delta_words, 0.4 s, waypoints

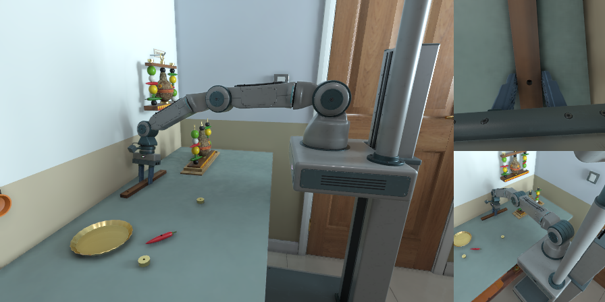R -351 419 958, -7 98 -20, -95 0 31, 34. Base. Camera 434, 0 28 96, 100 -1 0

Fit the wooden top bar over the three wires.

R up 13 tipnear 1 close 34 B500500500
